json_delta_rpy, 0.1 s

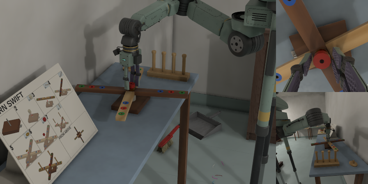R 651 198 98, 0 0 -100, -24 -97 0, 42. Base. Camera -57 1765 898, 36 -82 -44, -92 -39 -1

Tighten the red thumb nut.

{"arm": {"rotation": {"roll": 0.0, "pitch": 0.0, "yaw": 11.4}}}
